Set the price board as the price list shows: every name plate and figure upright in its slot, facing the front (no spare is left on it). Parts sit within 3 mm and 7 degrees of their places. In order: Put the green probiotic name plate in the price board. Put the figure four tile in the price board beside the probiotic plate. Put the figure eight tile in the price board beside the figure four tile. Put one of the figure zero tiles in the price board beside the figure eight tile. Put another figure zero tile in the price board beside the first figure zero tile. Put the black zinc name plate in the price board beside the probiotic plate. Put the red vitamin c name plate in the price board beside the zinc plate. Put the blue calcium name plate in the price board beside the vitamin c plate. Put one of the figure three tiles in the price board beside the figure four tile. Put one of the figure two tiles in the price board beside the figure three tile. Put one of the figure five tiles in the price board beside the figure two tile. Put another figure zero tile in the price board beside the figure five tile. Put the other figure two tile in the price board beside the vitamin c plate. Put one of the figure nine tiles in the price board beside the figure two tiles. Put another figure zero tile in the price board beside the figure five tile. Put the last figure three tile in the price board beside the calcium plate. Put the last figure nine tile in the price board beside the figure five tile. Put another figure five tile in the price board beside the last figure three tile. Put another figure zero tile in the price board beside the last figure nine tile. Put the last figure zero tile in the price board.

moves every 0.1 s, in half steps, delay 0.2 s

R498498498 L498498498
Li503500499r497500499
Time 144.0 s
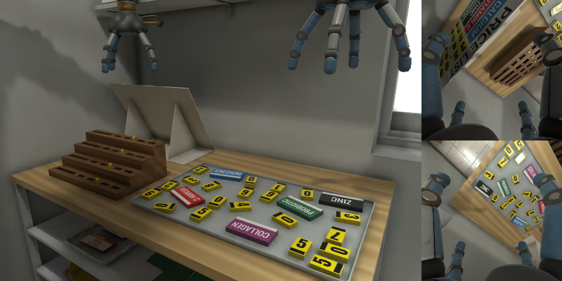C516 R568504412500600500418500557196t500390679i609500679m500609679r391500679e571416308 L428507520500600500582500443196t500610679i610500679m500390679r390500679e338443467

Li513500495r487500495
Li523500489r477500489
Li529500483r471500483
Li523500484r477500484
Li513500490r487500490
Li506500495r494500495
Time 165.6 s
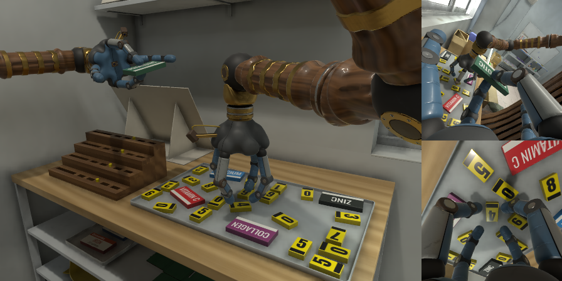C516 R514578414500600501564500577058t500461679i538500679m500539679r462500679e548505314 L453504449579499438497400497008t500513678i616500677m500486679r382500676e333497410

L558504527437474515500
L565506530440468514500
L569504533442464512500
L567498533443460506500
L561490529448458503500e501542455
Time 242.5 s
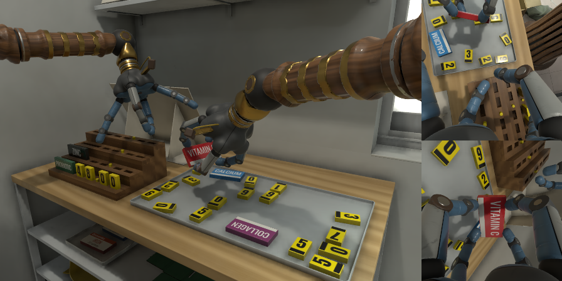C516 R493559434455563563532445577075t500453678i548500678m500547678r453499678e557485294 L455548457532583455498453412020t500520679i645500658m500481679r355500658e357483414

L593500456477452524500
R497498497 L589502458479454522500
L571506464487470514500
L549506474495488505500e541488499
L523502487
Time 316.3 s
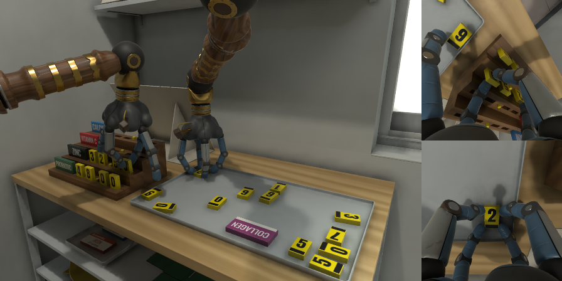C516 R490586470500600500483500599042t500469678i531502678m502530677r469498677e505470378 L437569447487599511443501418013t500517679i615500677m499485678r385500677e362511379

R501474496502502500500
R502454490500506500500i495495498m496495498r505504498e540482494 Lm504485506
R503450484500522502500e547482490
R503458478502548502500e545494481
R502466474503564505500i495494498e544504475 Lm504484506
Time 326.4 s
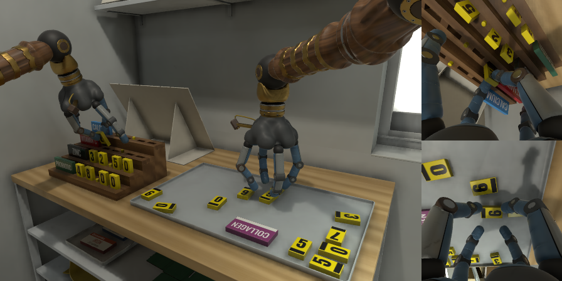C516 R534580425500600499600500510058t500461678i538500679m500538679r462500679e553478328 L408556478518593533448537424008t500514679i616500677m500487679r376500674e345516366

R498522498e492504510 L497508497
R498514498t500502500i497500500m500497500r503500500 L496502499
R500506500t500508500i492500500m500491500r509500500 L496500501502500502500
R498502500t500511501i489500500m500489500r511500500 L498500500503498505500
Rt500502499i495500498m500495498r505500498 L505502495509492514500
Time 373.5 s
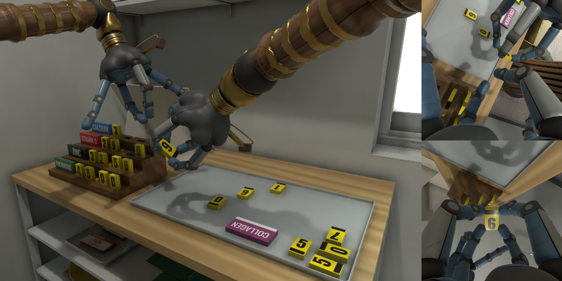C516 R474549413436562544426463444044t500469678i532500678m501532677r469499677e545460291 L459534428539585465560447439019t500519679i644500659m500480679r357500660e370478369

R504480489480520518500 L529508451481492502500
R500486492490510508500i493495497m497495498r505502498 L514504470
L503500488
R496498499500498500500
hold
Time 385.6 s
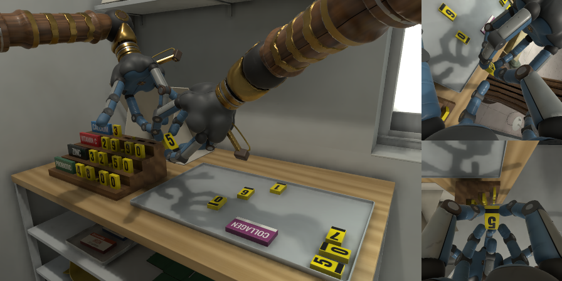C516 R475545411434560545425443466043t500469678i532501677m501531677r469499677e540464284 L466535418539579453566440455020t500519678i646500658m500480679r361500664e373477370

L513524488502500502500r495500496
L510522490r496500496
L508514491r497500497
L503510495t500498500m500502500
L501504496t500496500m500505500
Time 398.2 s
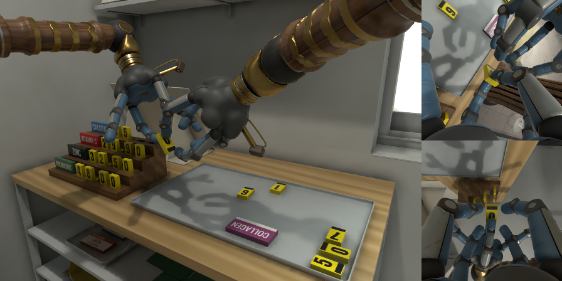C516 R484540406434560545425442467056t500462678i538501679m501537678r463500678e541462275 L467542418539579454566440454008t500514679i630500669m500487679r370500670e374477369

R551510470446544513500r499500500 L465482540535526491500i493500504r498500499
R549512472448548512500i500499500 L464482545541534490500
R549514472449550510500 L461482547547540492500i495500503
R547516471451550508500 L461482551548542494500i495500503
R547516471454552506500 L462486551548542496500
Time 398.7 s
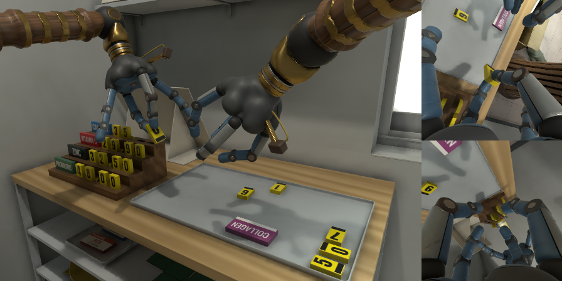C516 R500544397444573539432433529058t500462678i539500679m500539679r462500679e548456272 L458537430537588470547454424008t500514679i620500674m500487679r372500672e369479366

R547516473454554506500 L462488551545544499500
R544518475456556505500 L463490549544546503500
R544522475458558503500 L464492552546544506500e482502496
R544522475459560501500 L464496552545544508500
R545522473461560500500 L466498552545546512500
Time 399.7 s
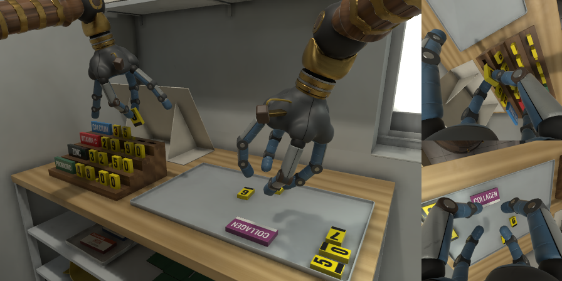C516 R528557382471594520522486597058t500462678i539500679m500539679r462500679e543459269 L440536461523595523463530412008t500514679i616500677m499487679r371500671e362481361

R544528475473566490500 L495542534513510507500
R542528476475566491500e473524513 L504544519
R542532476478568489500e470524514 L506534509
R544534477481568486500 L505520505
R540538474483566484500 L502508500
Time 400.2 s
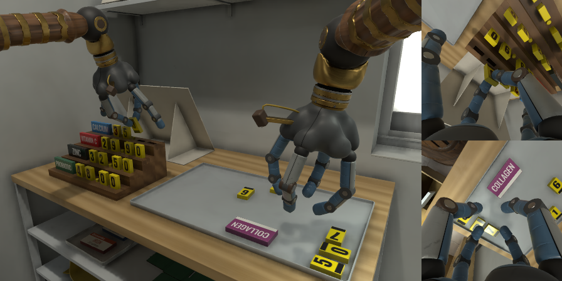C516 R541565375486599509575504566058t500462678i539500679m500539679r462500679e535466270 L438546471519593532448537423008t500514679i616500677m500487679r371500671e362480365

R540540476487562485500
R535538479492542488500
R526532483
R514518491499504496500
hold
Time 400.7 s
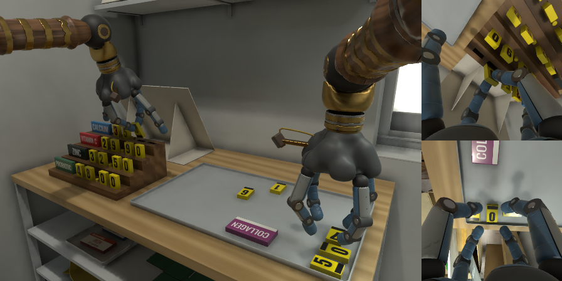C516 R553576369499600500598501520058t500462678i539500679m500539679r462500679e527471274 L439548472519593533448538423008t500514679i616500677m500487679r371500671e363480365

hold
hold
R497498497
hold
L496500499
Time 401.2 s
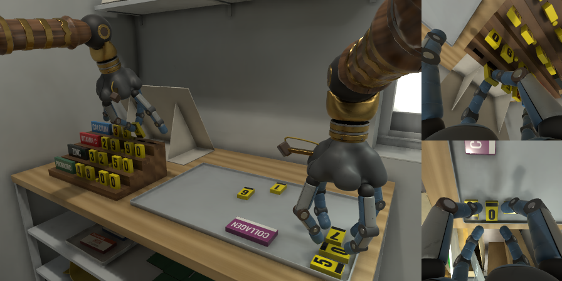C516 R554577368500600500598500519058t500462678i539500679m500539679r462500679e527472274 L439548472519593533448538423008t500514679i616500677m500487679r371500671e363480365

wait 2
L496498499
hold
R500498500 L498500500
R512500503502500492500 L498508502500504500500
R524502503503500484500 L495514503500506502500
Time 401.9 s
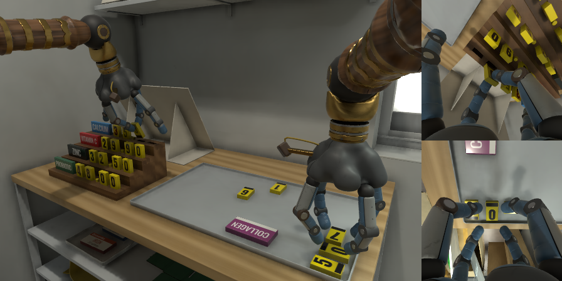C516 R554578368500600500598500519058t500462678i539500679m500539679r462500679e527472274 L438548472519593533448538423008t500514679i616500677m500487679r371500671e362480365

R530506504504500482500 L494512501
R532508505504502482500 L494506499
R524514503503502484500e502500509 L494502499502498502500
R512518501503500488500 L496500499505496505500
R504512501 L505500495511494515500
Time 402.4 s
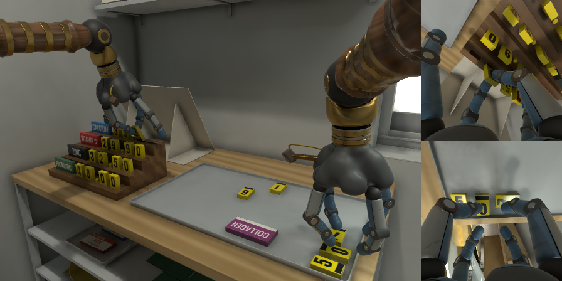C516 R562580370513599502597486518058t500462678i539500679m500539679r462500679e527472274 L438551473519593532446537424008t500514679i616500677m500487679r371500671e363480366

R498504500t500499501 L510502492514490519500
L508502490511492515500
Rt500497502 L502500492
R497504505 L498498498497500503500
R494504511t500496502 L499498504491502502500
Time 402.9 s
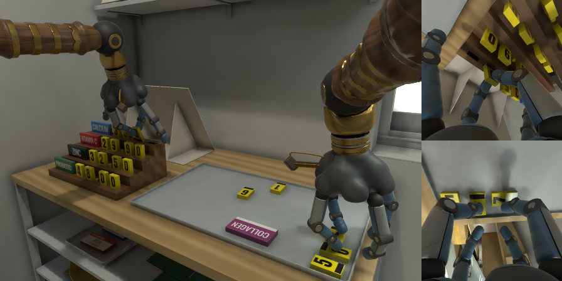C516 R564582370516599503597483518056t500464678i539500679m500539679r462500679e527472275 L439552472506591541446537424008t500514679i616500677m499487679r371500671e365480365

R491504514 L502500509484502507500
R491504514t500494502 L504502511477500511500m502508495
Rt500494503 L507502514474500515500
R495502503t500493503 L509504514474500517500t500495498m501506497
R496490501t500492503 L508506512476500515500t500499499m500502499
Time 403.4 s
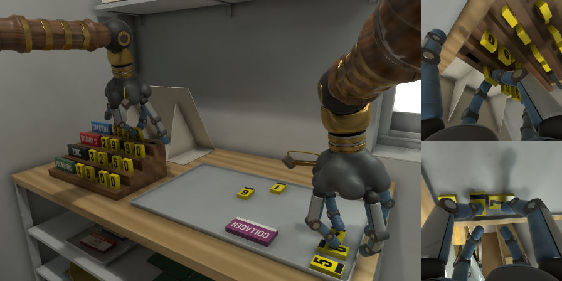C516 R563582373516599503597483518055t500464678i539500679m500539679r462500679e527472278 L440552473499596528444523421008t500514679i616500677m500487679r371500671e370473380

R492480498500500500500 L506506509481500512500t500501500m499500500
R479474493498500508500t500497501 Lt500502500m500499500
R463476492498500518500t500503499 Lt500502500m500498500
R457488489497500522500t500504498 Lt500502500
R463498492495502522500
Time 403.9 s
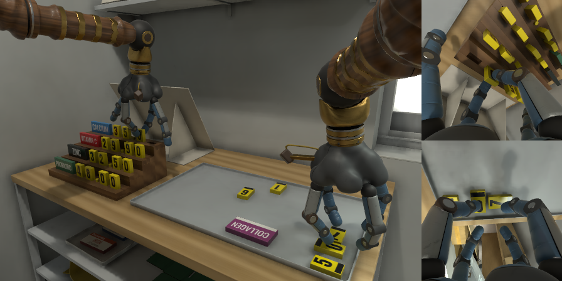C516 R560578373512599502598488518062t500457681i539500679m500539679r462500679e527472275 L442554476489598513442504418011t500516679i616500677m499485679r371500671e378464392

R477502495497500514500 L498500498498500500500i511500494m500498500r494500496
Li519500489r491500494
L498498500i520500488r488500491
Li518500488r490500491
Li512500491r492500493
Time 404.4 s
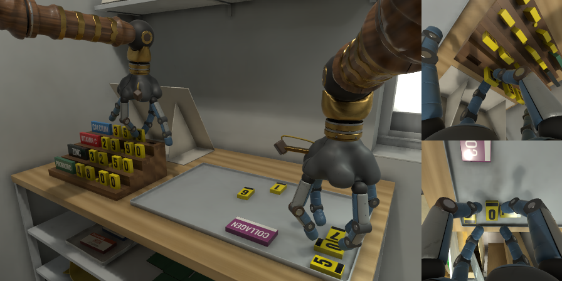C516 R554578372500600500598500519058t500461679i539500679m500539679r462500679e526472276 L442554475489599512442503418015t500517679i629500670m499483679r365500667e379464392

Li508500494r495500496
R498504500 L496492499i504500496r497500497
R498518500498500500500 L498484500r495500496
R496526499e504498519 L499472496t500502500i502500498m501497500
R496528499 L500458490r497500497e487500501
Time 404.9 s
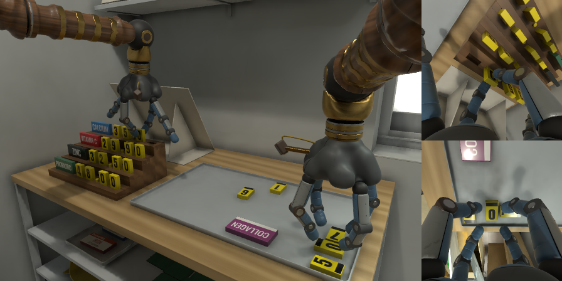C516 R554579371500600500598500518058t500461679i539500679m500539679r462500679e526472278 L441553475489599512442504419015t500517679i644500660m499483679r358500661e378464392

R498522498 L505454478502490492500t500502500
R497516497 L507458467502474480500m500499500
R498508498t500505500i494500500m500495500r505500500 L510464455500462469500
R498504498t500511500i489500500m500489500r511500500 L514468446497454465500
Rt500506500i496500500m500495500r504500500 L516474442491448465500
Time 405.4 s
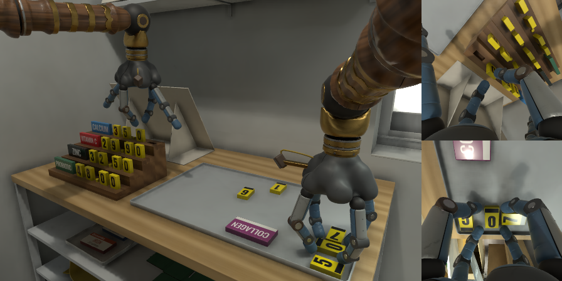C516 R553585372500600499598500519058t500461679i539500679m500539679r462500679e526473280 L443543471495599513450509414020t500520679i644500660m500480679r355500658e373468387

R498502498t500502499i495500498m500495498r505500498 L519478441485448466500i503500497
Rt500504497i491500495m500491495r507500496 L521482439478448469500
Rm500492496 L522486437473448474500
Rt500504498r506501497 L522488437466450476500
Ri493500497r505502498 L522490437461454481500
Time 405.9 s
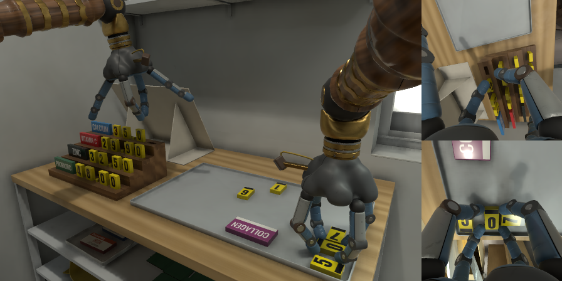C516 R554586372500600500598500519046t500467678i532500678m500532678r468499678e526473280 L450536454523597506504505400020t500520679i644500660m500480679r354500657e369479367

R498496498r505503498 L521492439458456487500
R498490498 L523494441453458492500
R493472503500498500500 L523496439449462497500
R484452507502494500500 L523498439447464501500
R471444512505476505500 L522502443448468505500
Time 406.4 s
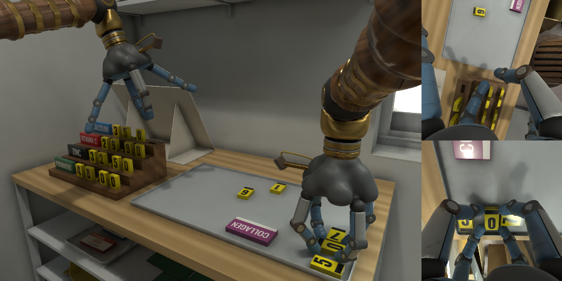C516 R553585371500600500598500519046t500468678i532500678m500533678r469499678e526473279 L458534436538591483544466417020t500520679i644500660m500480679r354500657e370480364

R457448518510450510500e536476485 L519502451453474508500
R450454522514432513500 L517504459461482508500
R448460526517428514500 L516506465472488506500
R445466527519428514500 L512506472483494504500
R443468527524426513500 L507504477
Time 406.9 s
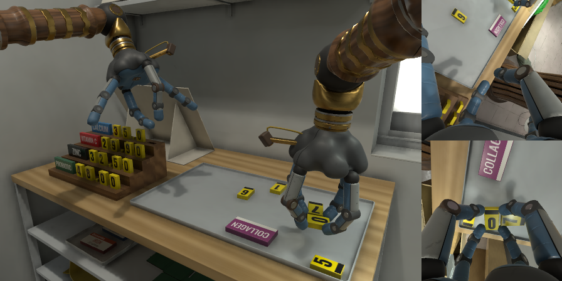C516 R545572376493600506587503550046t500468678i533500678m500533678r469499678e532468275 L463534423540581458563442449020t500520679i643500660m500480679r354500657e374478368

R441468526527426510500 L503502484
R442470524529428508500
R441472526531430507500
R443474529534430505500
R441474528536432504500i492499497m501493497r504503498
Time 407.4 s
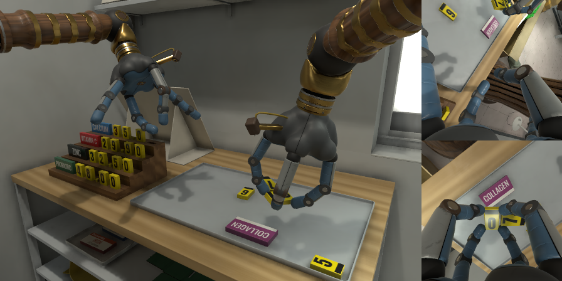C516 R528563384475595518529490595046t500468678i533500678m500533678r469499678e542461273 L466535418539579453566440455020t500520679i643500660m500480679r354500657e375478368

R443474529538434502500
R441476528541434501500
R439478528543436499500e515490517
R441478528546438495500
R441478528546440494500
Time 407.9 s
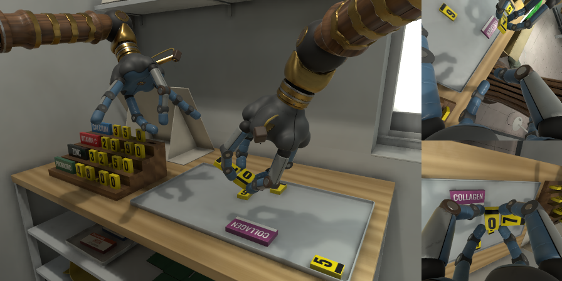C516 R512557393459586528469457585046t500468678i533499678m501533678r469500677e547457276 L466535418539579453566440455020t500520679i643500660m500480679r354500657e375478368

R439478528548442494500
R438480530551442492500
R438480530553444491500
R436480529553448491500
R438482530555452489500
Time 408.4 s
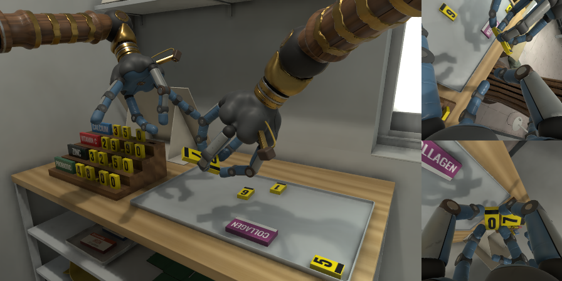C516 R495551401445574538431434529046t500468678i533499678m501533678r469500677e546458280 L466535418539579453566440455020t500520679i643500660m500480679r354500657e375478368

R436482531558452488500
R439480528548464488500
R444482525526482493500i492500497r503503499
R459488518511494498500
R480494508
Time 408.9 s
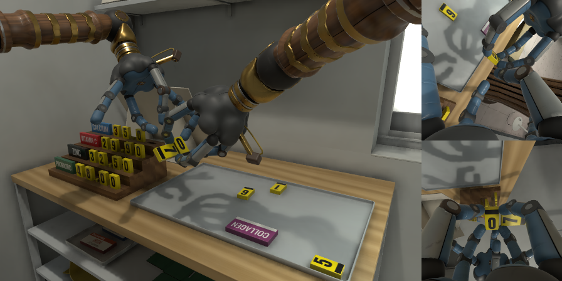C516 R479546410435561545425443468046t500468678i533499678m501533678r469500677e539465283 L466535418539579453566440455020t500520679i643500660m500480679r354500657e375478368

R496498499500500500500
R498498498
hold
hold
L503510495502498498500
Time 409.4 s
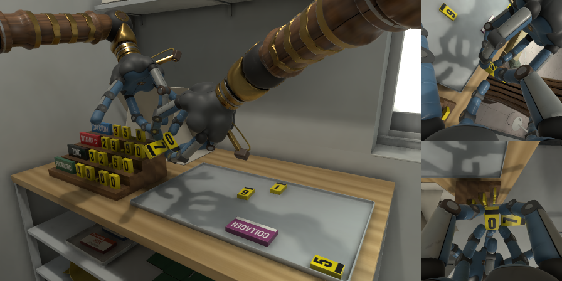C516 R475545412434560545425444466046t500468678i533499678m501533678r469500677e538465284 L466535418539579453566440455020t500520679i643500660m500480679r354500657e375478368

L508520490502496498500
L511522488502498498500
L510518490
Rm499492497 L508514491
L505510495t500497500i503500498m500503500
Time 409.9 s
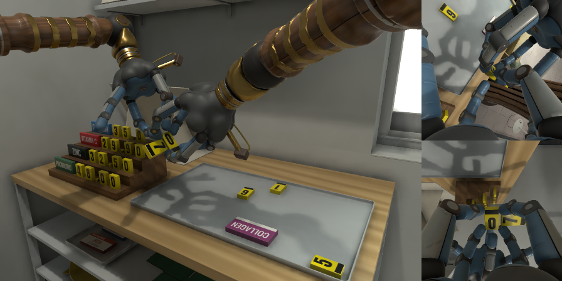C516 R475545412434560545425443466046t500468678i533499678m501533678r469500677e538465284 L468540416541579454566440455020t500520679i643500660m500480679r354500657e376478366

L503504497t500495500m500505500
Rt500502499i494500498m500494498r502502500 L498502498t500495500m500505500
Rt500501500i498500500m500498500r501501500 L497498497t500495500m500506500
R498496498t500499500i501500500m500501500r499500500 Lt500500499m500506500
Rt500499500i501500500 Lt500501500m500503500
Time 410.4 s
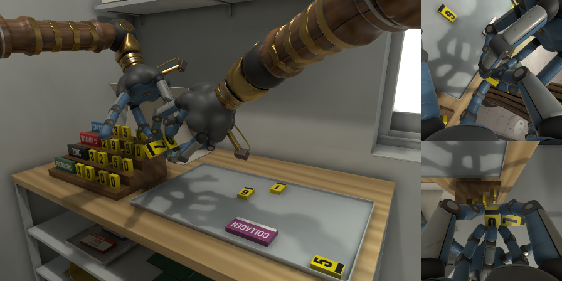C516 R475545412434560545425443466046t500467678i533500678m500533678r468500678e538465284 L470542415541579454566440455012t500515679i646500658m500485679r354500657e376478366

Rt500498499i502500499m500502499r498500499 L498498500t500496498i499500501m500505497r501500501
Rt500498500r497500500 Lt500491496i493500506m500508494r505500505
R498496498t500498500m500502500 Lt500491496r508500506
R508490491t500497500i503500500m500503500r496500500 L494502501t500492496i492500506m500509495r508500506
R518486483t500497501i504500501m499503501r496501501 L489502506i492500506r508500506
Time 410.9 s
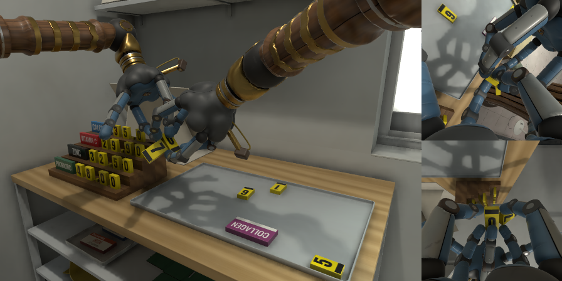C516 R475545412434560545425443466051t500465678i535500678m501535678r466499678e538465284 L470542415541579455566440455008t500514679i642500660m500487679r356500660e376478366

R517486485t500497501m499503501r496501501 L475494519504502499500i492500506r508500505
R510488490 L466484534511508496500t500494497i492500505r508500505
R508488491 L462478543528522492500i492500505r508500505e482500508
R513484488t500497500i503500500m500503500r497500500 L463476549546536487500i492500505r508500505
R520478484t500491500i509500500m500509500r491500500 L465478550553544489500i492500505r508500505
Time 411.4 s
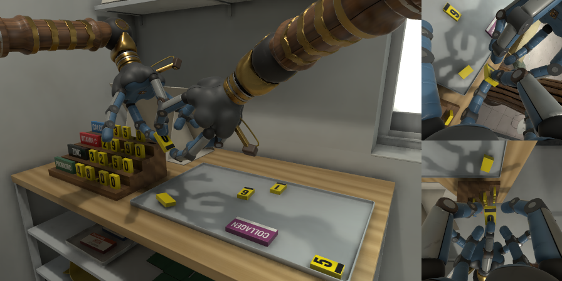C516 R479542409434560545425443466058t500461679i539500679m500539679r461500678e541463280 L465540421540581458562442448008t500513679i630500669m500486679r370500669e373478367

R525474479t500486500i514500500m500514500r486500500 L470480547555546493500i491500505r509500504
R525472479t500483500i517500500m500517500r483500500 L472484547552548497500r509500504
R525474481i513500500m500513500r486500500 L472486547551550501500
R520478484t500493500i508500500m500508500 L473490549551550503500i497500501r503500502
R513484486 L473494549550550507500
